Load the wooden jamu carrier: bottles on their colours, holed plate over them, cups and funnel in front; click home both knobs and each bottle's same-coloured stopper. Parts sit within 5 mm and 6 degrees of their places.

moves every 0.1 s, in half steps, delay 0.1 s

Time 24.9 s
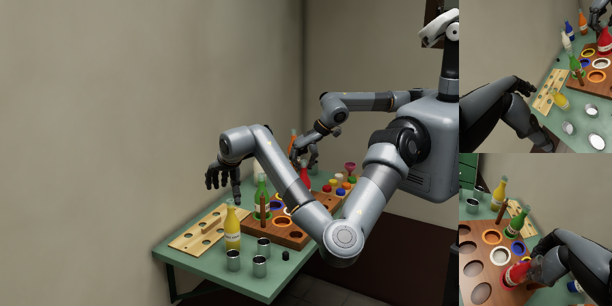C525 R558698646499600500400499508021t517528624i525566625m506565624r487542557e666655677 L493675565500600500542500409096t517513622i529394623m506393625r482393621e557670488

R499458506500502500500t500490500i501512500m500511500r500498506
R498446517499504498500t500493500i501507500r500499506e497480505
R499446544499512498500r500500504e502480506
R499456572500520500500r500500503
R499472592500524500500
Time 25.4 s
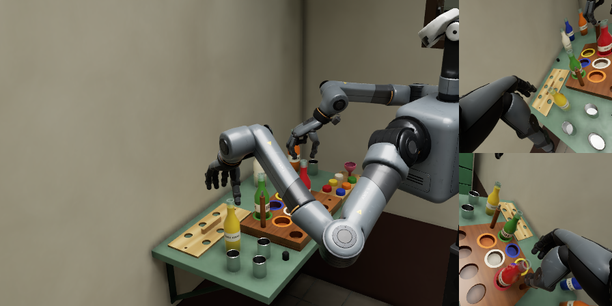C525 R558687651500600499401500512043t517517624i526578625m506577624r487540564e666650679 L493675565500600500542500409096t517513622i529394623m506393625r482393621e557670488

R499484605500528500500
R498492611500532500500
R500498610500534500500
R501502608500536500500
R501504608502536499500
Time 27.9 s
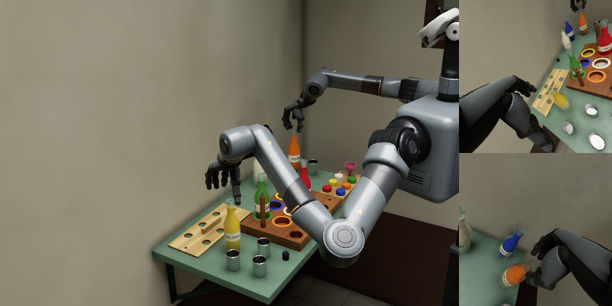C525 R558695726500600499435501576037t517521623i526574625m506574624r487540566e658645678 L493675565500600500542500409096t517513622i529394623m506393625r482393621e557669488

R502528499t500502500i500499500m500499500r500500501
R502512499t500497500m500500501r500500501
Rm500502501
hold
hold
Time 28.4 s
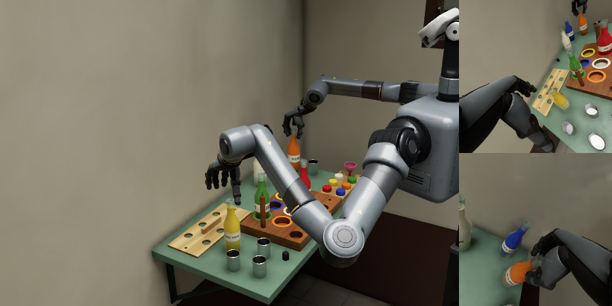C525 R559701726500600500435500576034t517522623i526572625m506572625r487540567e659648677 L493675565500600500542500409096t517513622i529394623m506393625r482393621e557669488

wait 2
Rt500505500i499494500m500494500
Rt500511500i499489500m500489500
Rt500506500i499494500m500494500
Rt500507499i500497499m500497499r500500499
Rt501514496i500494498m500495497r500500497
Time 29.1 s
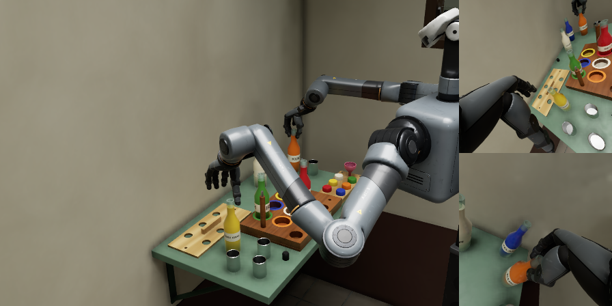C525 R559701726500600500435500576020t517528623i525565625m506565625r487540567e659648677 L493675565500600500542500409096t517513622i529394623m506393625r482393621e557669488

Rt502522492i499489496m500490495
R500492500t502522492i499489496m500490495r500500497
R500480500i499488496m500489496r500500497
R500470500r500500497
R500468500r500500497
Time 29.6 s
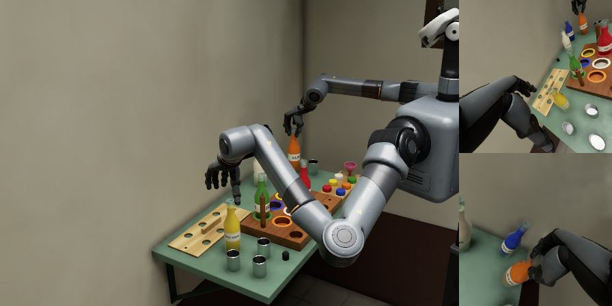C525 R559699726500600500435500576015t516532622i525564624m506564624r487540562e659647678 L493675565500600500542500409096t517513622i529394623m506393625r482393621e557670488

R500474497t503521493r500500497
hold
Rr500501498
R500496500
R500496500
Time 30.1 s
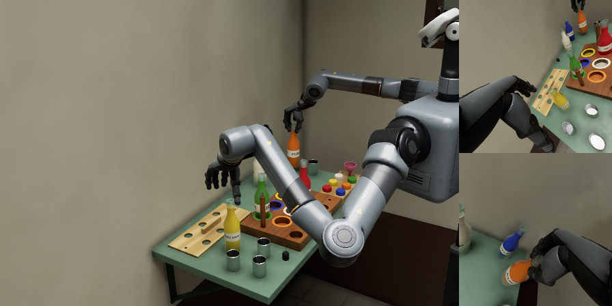C525 R559695726500600500435500576015t516532623i525564624m506564624r487541558e659645678 L493675565500600500542500409096t517513622i529394623m506393625r482393621e557669488

R499494493r500501498
R496494482
R491492463500498500500
R487488442500496500500e510508500
R484482418500490500500
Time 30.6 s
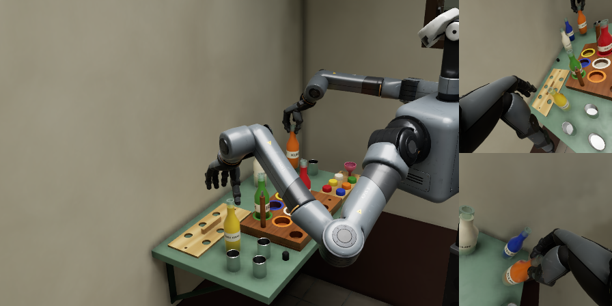C525 R557694719500600500434500575015t516532623i525564624m506564624r487542556e660646678 L493675565500600500542500409096t517513622i529394623m506393625r482393621e557670488

R479480402500482500500
R475478395500476500500
R476478392500474500500
R476480392500470500500
R476480392500470500500
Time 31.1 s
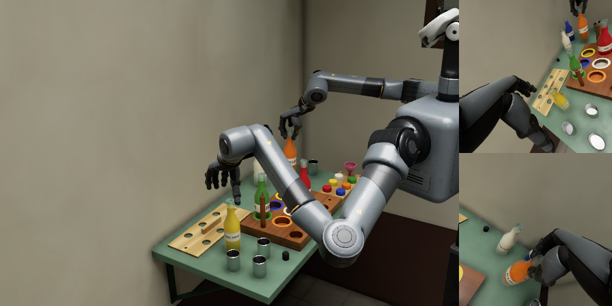C525 R551690694499600500421499562015t516532623i525564624m506564624r487542556e660646678 L493675565500600500542500409096t517513622i529394623m506393625r482393621e557670488

R476480392500470500500
R477480391500468500500
R477484391500468500500e473510488
R477482393500472500500e469508486
R477484393500474500500t504521492r500501500
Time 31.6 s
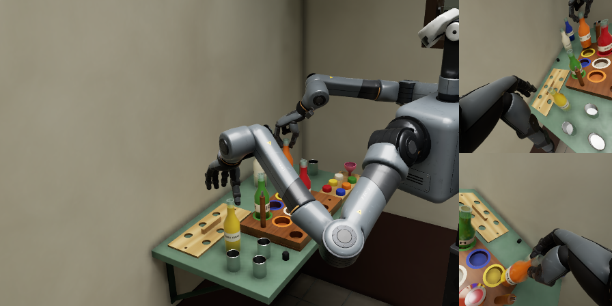C525 R545686665499600501407499537015t516532623i525564624m506564624r487542556e655646677 L493675565500600500542500409096t517513622i529394623m506393625r482393621e557670488

R477484391500476500500
R479486389500482500500
R477486391498490501500
R480490391
R483494394500498500500
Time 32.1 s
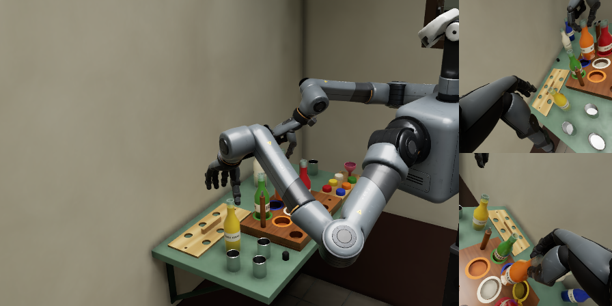C525 R539683636499600500402499521015t517532623i525564624m506564624r486543556e644645671 L493675565500600500542500409096t517513622i529394623m506393625r482393621e557670488

R487502403e450502463
R492514419
R497520441
R500520467
R500516484
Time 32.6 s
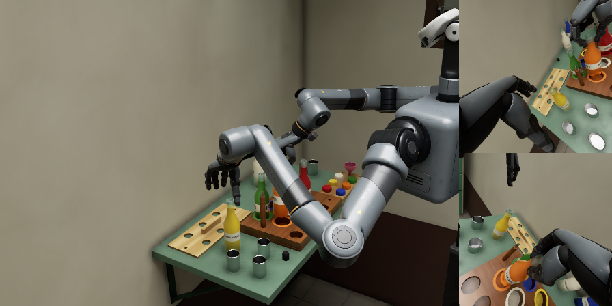C525 R536686614500600501402499521015t517532623i525564624m506564624r486543556e633646663 L493675565500600500542500409096t517513622i529394623m506393625r482393621e557670488

R502508496
hold
hold
R502498499
hold
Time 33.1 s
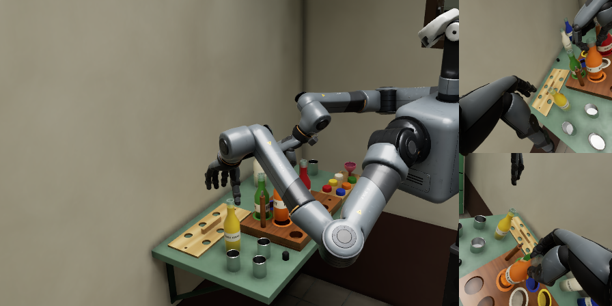C525 R536688613499600501402499521015t517532623i525564624m506564624r486543556e632647662 L493675565500600500542500409096t517513622i529394623m506393625r482393621e557670488

hold
hold
R503504500
R503510500
R503514500502500499500
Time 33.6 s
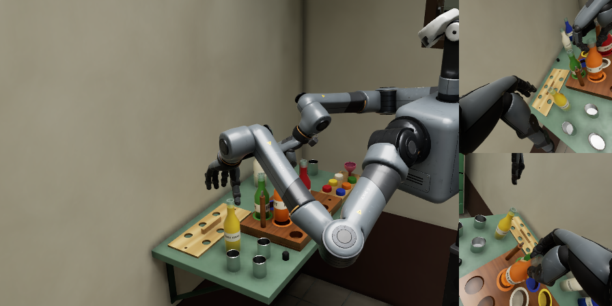C525 R536689613499600501402499521015t517532623i525564624m506564624r486543556e632647662 L493675565500600500542500409096t517513622i529394623m506393625r482393621e557670488

R503514500
R502516499
R502516499
R502516499
R500518500
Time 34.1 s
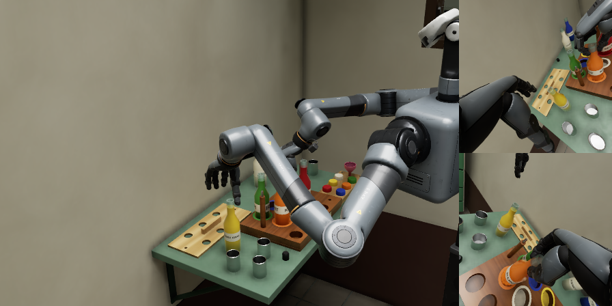C525 R536694613500600501402500521015t517532623i525564624m506564624r486543556e632649662 L493675565500600500542500409096t517513622i529394623m506393625r482393621e557670488

R500518500
R502514499
hold
hold
hold
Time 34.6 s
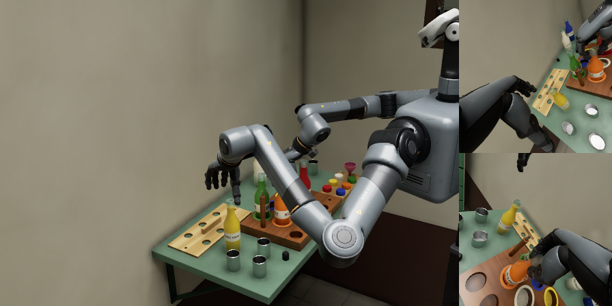C525 R536698613500600501402500521015t517532623i525564624m506564624r486543556e633650661 L493675565500600500542500409096t517513622i529394623m506393625r482393621e557670488

R501498502
Lr500502500
Lr502520501
Lr504551488
Lr505562459
Lr503544450
Lr501517462
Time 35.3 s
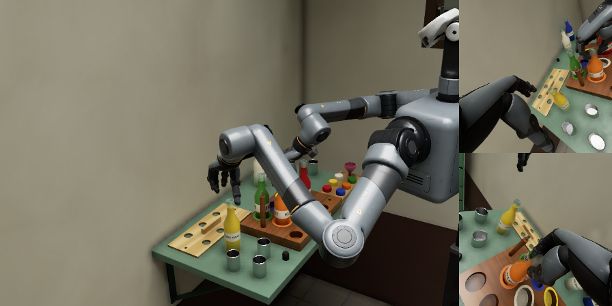C525 R536698613500600501402500521015t517532623i525564624m506564624r486543556e633650662 L493675565500600500542500409096t517513622i529394623m506393625r487453596e557670488

hold
Lr500501494
R502500499t501516495i499491498m500492497 L501500502t500498501i500502501m500503500r500499495
Rt500506498i500497499m500497499 L501502507500502500500t500492502i499508501m500508500
R502502499t500499500i500501500m500501500 L502506516500506500500t500489502i499511501m500512500
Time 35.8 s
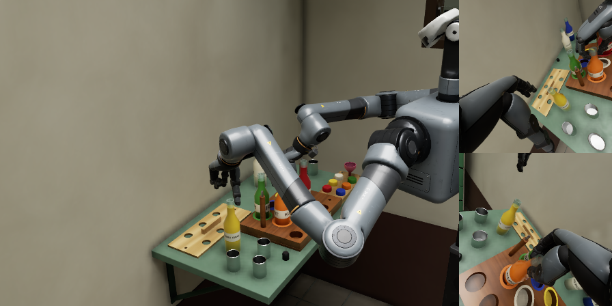C525 R536698613500600501402500521015t517532623i525564624m506564624r486543556e633650662 L493675565500600500542500409096t517512622i529395624m506395625r487460568e557670488

R500502500t500499500i500501500m500501500 L502516532500510500500t500490501i499512500m500512500
Rt500498500i500502500m500502500 L502522547500514500500t500488500i499511500m500512500
R500500500t500498500i500502500m500502500 L502528564500520500500t500490500i499512500m500512500
R500498500t500494500i501505500m500505500r500499502 L505534570500526500500t500490500i499512500m500512500
R501488502t500494500i501506500m500506500r500499505 L504532566503524500500t500489500i499510500m500511500
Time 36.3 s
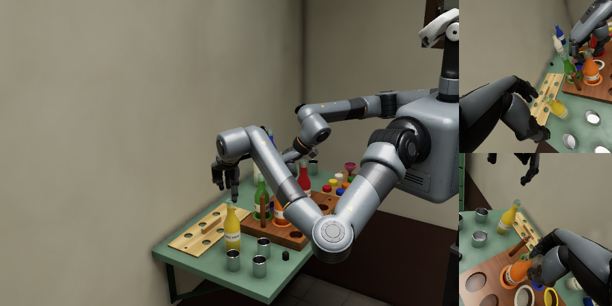C525 R536698613500600501402500521022t517529623i525567624m506567624r486543556e633650661 L493681577501600500529499404064t517495624i527415625m506414625r487459566e552669491

R501476502i500504500m500505500r500497506e500500500 L503528556503518500500t500490500i500505500m500505500
R502458503t500497500i500501500m500502500r500498506e500490503 L504522538500512500500t500501500i500501500m500501500
R507446509500502500500i500499500m500499500r500499505 L503518520500506500500t500489499i499508499m500507499r500500499
R519444531500504500500r500500504 L502510509t500500499i500501500m500502500r500501500
R532450554499506498500 L501506504t500493499i500504499m500504499
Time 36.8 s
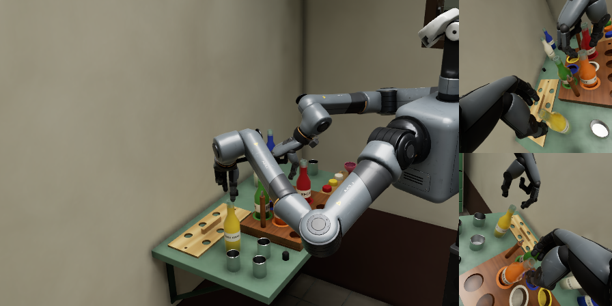C525 R538687616500600501402500522032t517523623i526571624m506571624r487540565e634646664 L494688588501600500517500401040t517482623i526426624m506425624r487459566e547669497

R544460575499508498500 Lt500502500i500497500m500498500r500500501
R551470587500510500500e562496543 L501500502
R553480590500512500500
R553486590499512498500
R553490590499512498500
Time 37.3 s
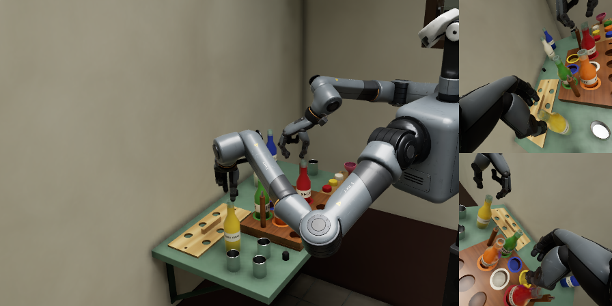C525 R550680636500600501405500530031t517523623i526571624m506571624r487540566e647645673 L494688588501600500517500401044t517483623i526423624m506423624r487460567e547669497

R553492590500512500500
R553492590500512500500
R553492590499512498500e572500517
R553492590499514498500e571500513
R555494592500514500500e570496508
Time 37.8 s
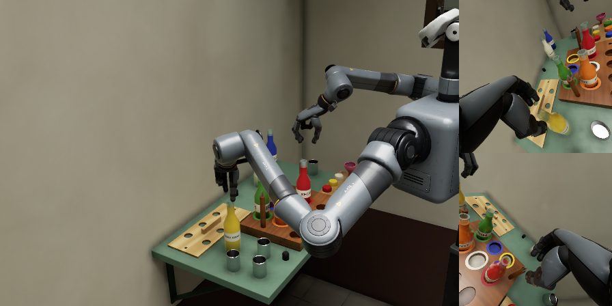C525 R564678660500600500409500541031t517523623i526571624m506571624r487540566e668643681 L494688588501600500517500401044t517483623i526423624m506423624r487460567e547669497

R555496592500512500500
R553496590500512500500
R553496590500512500500
R553496590499512498500
R551496587499510498500
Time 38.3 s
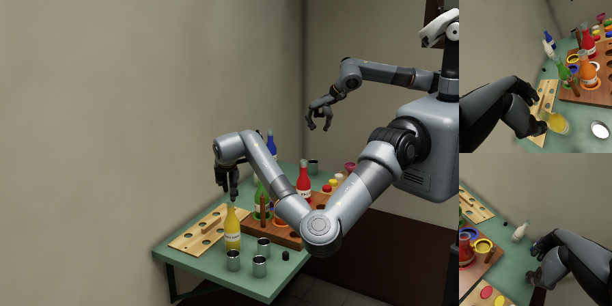C525 R579677685500600499414500551031t517523623i526571624m506571624r487540566e686641682 L494688588501600500517500401044t517483623i526423624m506423624r487460567e547669497

R547496582500508500500
R542498569500506500500
R533498555500504500500
R521500537
R512498521502502499500
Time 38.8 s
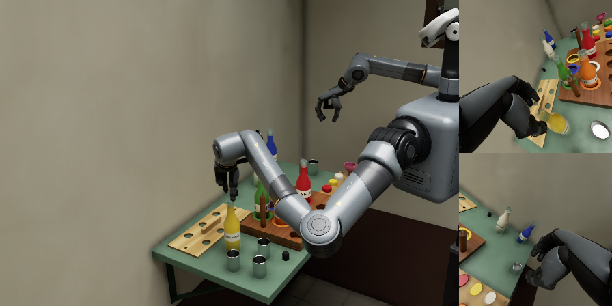C525 R589676703500600499417500556031t517523623i526571624m506571624r487540566e697639680 L494688588501600500517500401044t517483623i526423624m506423624r487460567e547669497

R506498511
hold
hold
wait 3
R499502498
hold
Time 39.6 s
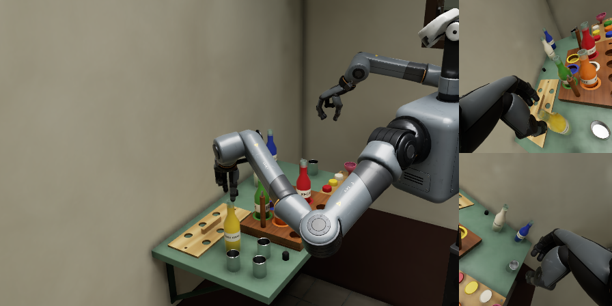C525 R590676706500600499418501557031t517523623i526571624m506571624r487540566e698639680 L494688588501600500517500402044t517483623i526423624m506423624r487460567e547669497

hold
hold
L500512500t500496500i500504500m500504500
L497524500t501487498i500506499m500505499r500500499
L497540500t500498500i500501500m500501500r500501500
L500550500t500494499i500502500m500503500r500500499
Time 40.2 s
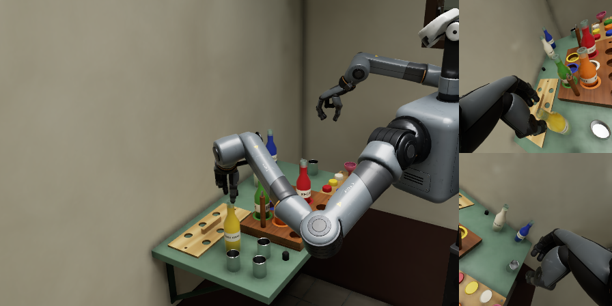C525 R590676705500600499418501557031t517523623i526571624m506571624r487540566e698639680 L494690588501600500517500402037t517479623i526426624m506426624r487460567e548670497

L500544500t501481495i499510498m500510497r500500498
L500528500t500499500i500501500m500501500r500499500
L500512500501500502500t499507502i500498501m500498501r500500501
Lt499514503
hold
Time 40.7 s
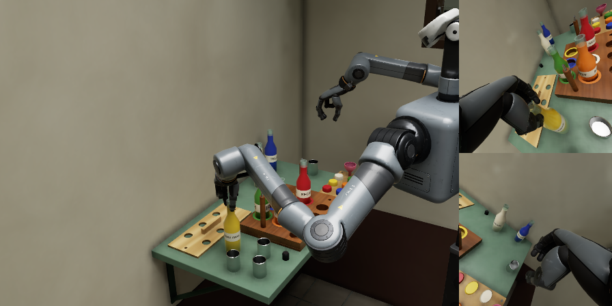C525 R590676705500600499418501557031t517523623i526571624m506571624r487540566e698639680 L494700588500600500517500402027t517473622i526429624m506429624r487459566e550672497

L500500500t500503500
Lt500495500i500503500m500502500
Lt500488500i499509500m500508500
Lt500493500i499507500m500506500
Lt501493498i500504499m500504499r500500499
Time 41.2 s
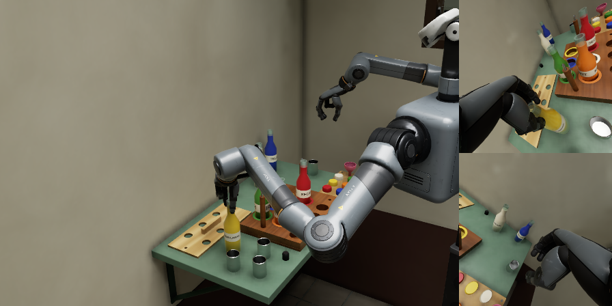C525 R590676705500600499418501557031t517523623i526571624m506571624r487540566e698639680 L494700588500600501517501402021t517472624i525434625m506433624r487460567e550673497

Lt500499500i500502500m500501500r500501500
Lt500497500i500505500m500504500r500500501
Lt500503500i500504500r500500501
Li500500499m500504500
Lt501491498i500504499m500502499r500500499
Lt502479495i499508498m500505498r500500497
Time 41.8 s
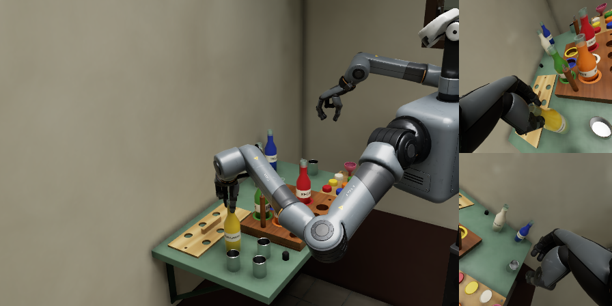C525 R590676705500600499418501557031t517523623i526571624m506571624r487540566e698639680 L494700588500600501517501402020t517473623i525437624m506437624r487460567e550673497

L502498499i499510498m500507497
L502488499t501483495i499511497m500508496r500500497
L500478500i499512496m500510496r500500497
L498470501t502482494i499512496r500500497
L501472502t503479492i499513495m500511495r500500497
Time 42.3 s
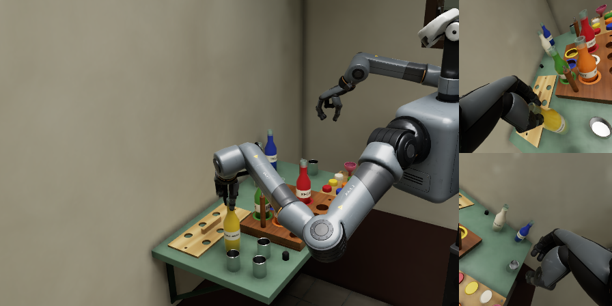C525 R590676705500600499418501557031t517523623i526571624m506571624r487540566e698639680 L494697588500600500517500402015t516469623i525437625m506437624r487460563e550672497

L503480500t503476491i499514495m500512495r500500497
hold
L500494500r500499497
hold
hold
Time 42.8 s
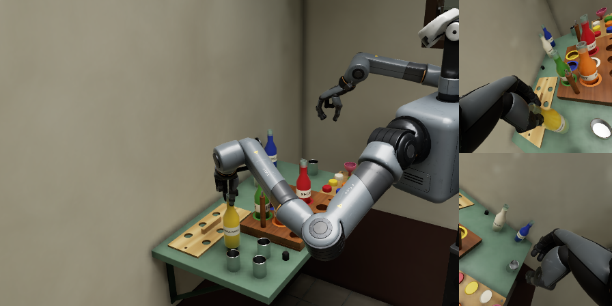C525 R590676705500600499418501557031t517523623i526571624m506571624r487540566e698639680 L494694588500600501517500402015t516469623i525437625m506437624r487459558e549671497

Lr500499499
L501496504
L503492513
L504486530t503477492m500511495r500499499
L505478552
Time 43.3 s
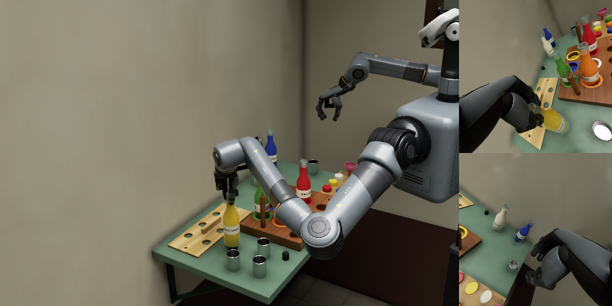C525 R590676705500600499418501557031t517523623i526571624m506571624r487540566e698639680 L494694590500600500517500402015t516469623i525437625m506437624r487458557e548671498

L506472572
L511468588
L516466594
L521466598t504478492
L530470596503504500500
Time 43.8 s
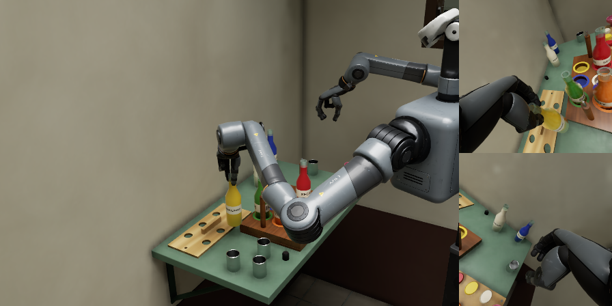C525 R590676705500600499418501557031t517523623i526571624m506571624r487540566e698639680 L496687612500600500517500401015t516469623i525438625m506437624r486457556e538668510

L539474594503506500500
L545478589500506500500
L553482586500506500500
L560486583501506502500
L567492575501506502500
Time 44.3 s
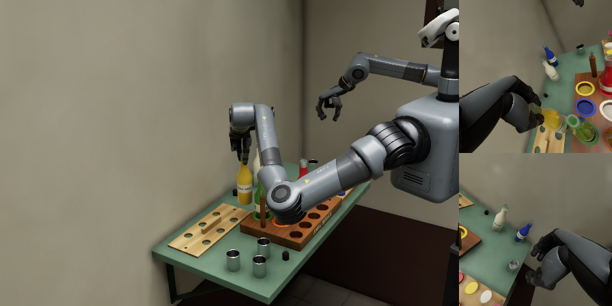C525 R590676705500600499418501557031t517523623i526571624m506571624r487540566e698639680 L508681636501600499512499401015t517469623i525437625m506437624r486457556e531666530

L575496566500506500500
L583502557500506500500
L587506549
L587510543502504499500
L581512535502506499500
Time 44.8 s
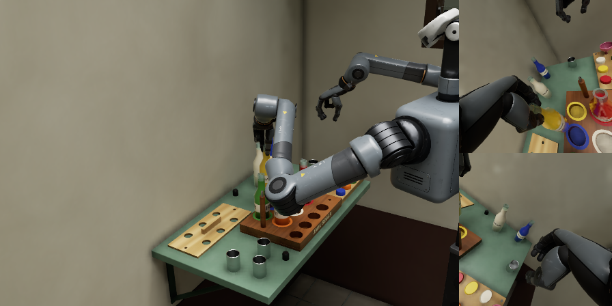C525 R590676705500600499418501557031t517523623i526571624m506571624r487540566e698639680 L531683654500600499507499400015t517469623i525437625m506437624r486457556e532669547

L569512527
L549512517500502500500
L530514509
L515512503
L504506499
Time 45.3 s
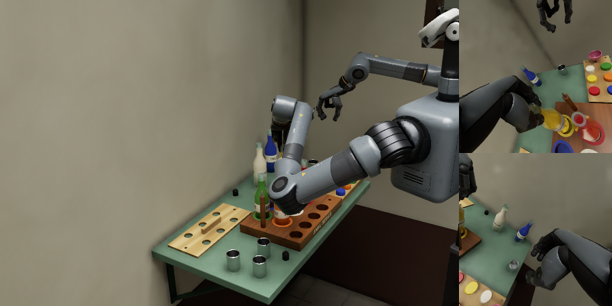C525 R590676706500600499418501557031t517523623i526571624m506571624r487540566e698639680 L543687658500600499505499400015t517469623i525437625m506438624r486457556e534672551

Lt502477492m500510496
L500498500
L500498500
hold
hold
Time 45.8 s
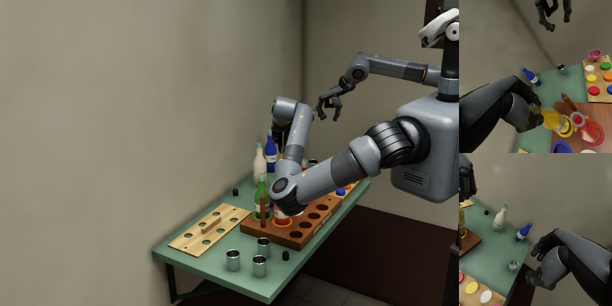C525 R590676705500600499418501557031t517523623i526571624m506571624r487540566e698639680 L543688658501600499505499400015t516469623i525438625m506437624r486457556e535673551

Lt503478493m500510496
hold
L502500499t503479493i499513496m500509496
L502508499498500501500
L503516500t503480493i499512496
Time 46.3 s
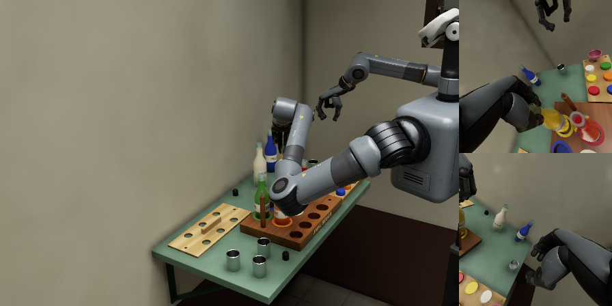C525 R590676705500600499418501557031t517523623i526571624m506571624r487540566e698639680 L543688658500600499505499400015t516469624i525438625m506437624r486457556e535673551

L502518499t503481493m500508496
L502518499t503482494m500508497
L500520500i499511496
L500522500t503480494i499512496
L502520499
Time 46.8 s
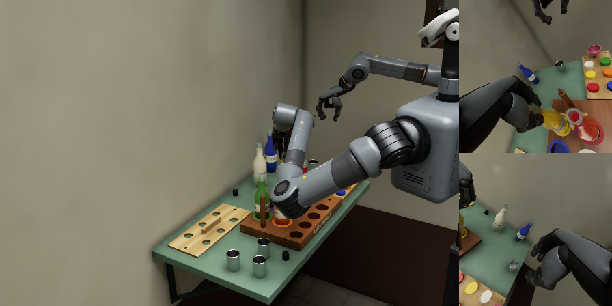C525 R590676705500600499418501557031t517523623i526571624m506571624r487540566e698639680 L543694658500600498505498400015t517469624i525438625m506437624r486457556e536674550

L502512499
L502504499
hold
Lt502482494i499511496
hold
L500500500t501491497i500506498m500504498
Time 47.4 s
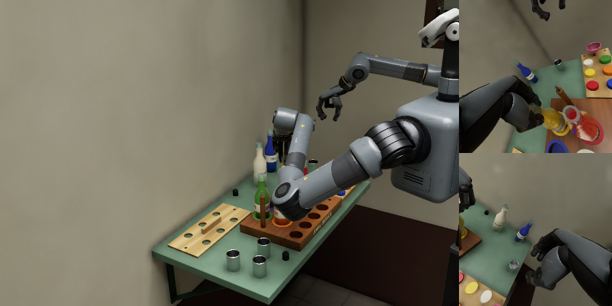C525 R590676705500600499418501557031t517523623i526571624m506571624r487540566e698639680 L543697658500600498505498400015t517469624i525437625m506437625r486457556e537676549

L500502500t501500500i500500501m500501500
Lt500501500i500499500m500499500
L500502497498500501500t500501500i500498500m500498500
L499500498t500502500m500497500
Lt500502500i500497500m500497500
L500494500t500508500i501492500m500491500r500501504
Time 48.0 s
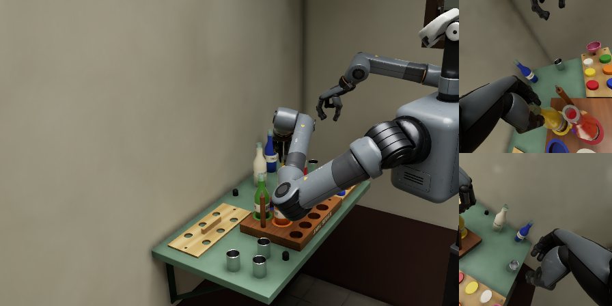C525 R590676705500600499418501557031t517523623i526571624m506571624r487540566e698639680 L543697658499600498505498400020t517472624i525435625m506435625r486457556e537676549

L502484499t500512500i501486499m500488500r500501505
L498466501t500510500r500501505
L495448507500502500500i501495500m500496500r500501505
L487442526502504499500r500501505
L473446549502506499500r500501504
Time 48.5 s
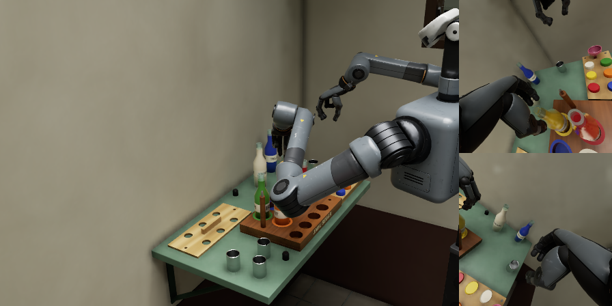C525 R590676705500600499418501557031t517523623i526571624m506571624r487540566e698639680 L543690659500600498504498400045t517483624i526421624m506422625r487459562e535673551

L460460572502508499500i500501500
L451478587502510499500r500500501
L451498592503510500500r500500501
L449512591503510500500
L453520583503508500500
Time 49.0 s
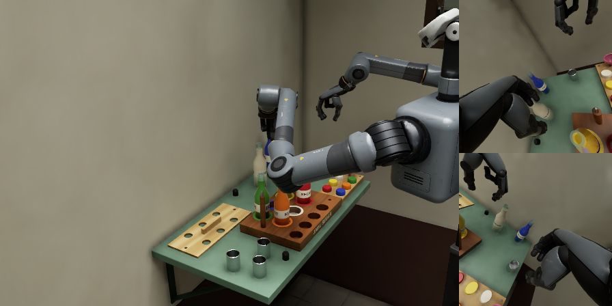C525 R590676705500600499418501557031t517523623i526571624m506571624r487540566e698639680 L532682678501600499497499400045t517484624i526423625m506423625r487460566e535663570

L460520572503506500500
L469518555
L480518536502502503500
L489516519
hold
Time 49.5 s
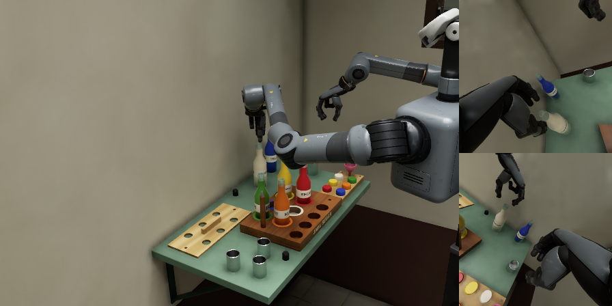C525 R590676706500600499418501557031t517523623i526571624m506571624r487540566e698639680 L523687695501600500491500400045t517484624i526423625m506423625r487460567e542654586

L499504498
hold
L500502500
hold
hold
